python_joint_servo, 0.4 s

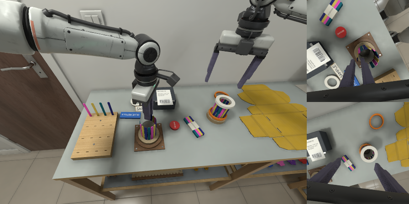R joints 113 51 -100 85 -76 99 -119, 501 -319 1047, 0 0 -100, -45 -89 0, 108. L joints 113 4 -115 84 116 -71 -44, 451 -21 941, 0 -1 -100, -91 42 0, 18. Torso joints 350. Base. Camera 150 -8 1321, 69 -7 -72, -11 -99 0
right.servo_j([1.972, 0.885, -1.748, 1.485, -1.331, 1.731, -2.076])
right.gripper.move(0.108)
left.servo_j([1.967, 0.075, -1.999, 1.472, 2.031, -1.242, -0.767])
left.gripper.move(0.018)
torso.move(0.350)
base.move(0.000, 0.000, 0.000)

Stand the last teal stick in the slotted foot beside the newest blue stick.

right.servo_j([1.972, 0.883, -1.748, 1.484, -1.331, 1.732, -2.075])
left.servo_j([2.030, 0.109, -1.986, 1.467, 2.086, -1.291, -0.775])
